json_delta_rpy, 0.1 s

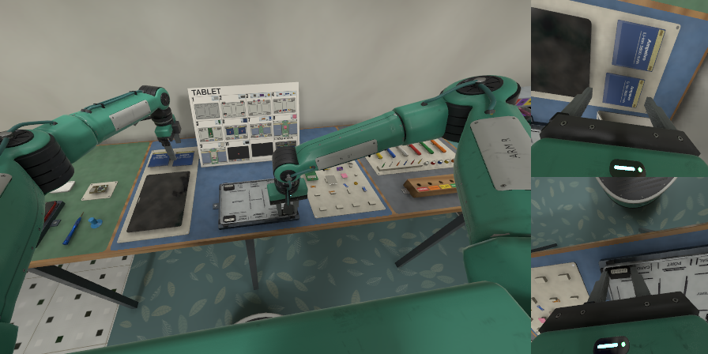R 479 -134 21, 0 -9 -100, 0 100 -9, 40. L 796 258 64, -1 0 -100, 100 -1 -1, 98. Base. Camera 132 -11 573, 67 -10 -74, -14 -99 0

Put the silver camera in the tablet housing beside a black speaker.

{"right": {"position": {"x": 0.6, "y": -2.0, "z": 5.6}, "rotation": {"roll": 0.0, "pitch": 0.1, "yaw": -1.0}}}
